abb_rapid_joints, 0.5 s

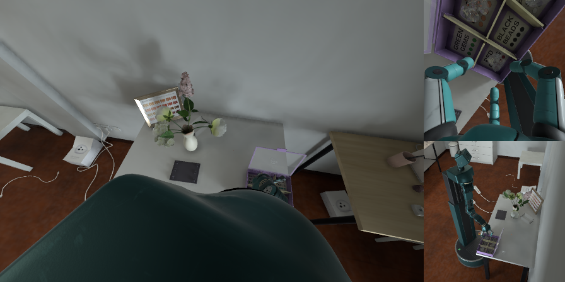R joints 19 -12 131 27 -88 141, 342 -34 84, 0 0 -100, -89 -46 0, 71, tips 0 -52 153, 35 20 147, -34 20 146. Torso joints 679. Base. Head 38 58. Camera 84 42 809, 42 33 -85, 62 -79 0
MoveAbsJ [18.5,-12.4,130.6,27.4,-87.7,140.8], vmax, fine, tool0;
g_MoveTo 70.5;
Set_thumb [0.0,-51.6,152.5];
Set_index [34.7,20.0,147.2];
Set_middle [-33.8,19.5,146.1];
Set_torso [678.8];
Set_base [0.0,0.0,0.0];
Set_head [38.1,58.0];

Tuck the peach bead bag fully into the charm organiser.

g_MoveTo 30.4;
Set_thumb [0.0,-29.1,136.7];
Set_index [16.3,9.1,136.6];
Set_middle [-15.4,8.8,136.3];
Set_base [-0.2,0.0,0.0];
